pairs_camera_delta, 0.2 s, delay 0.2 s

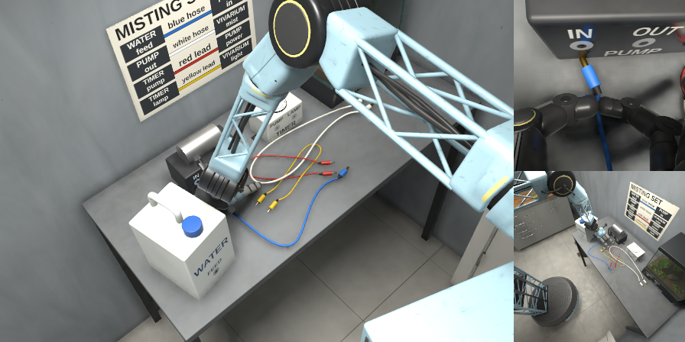R -110 74 1362, -12 20 97, 83 -51 21, 0, tips 0 -13 159, 30 105 171, 0 8 161, -30 114 166. Camera 1106, -8 -63 -78

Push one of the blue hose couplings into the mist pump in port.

position x=+12 y=+13 z=-16 rotation rx=+0.0 ry=-4.8 rz=-3.1 thumb thumb_x=+0 thumb_y=+16 thumb_z=-11 index index_x=+0 index_y=-7 index_z=+4 middle middle_x=+0 middle_y=-24 middle_z=-18 ring ring_x=+0 ring_y=-6 ring_z=+4
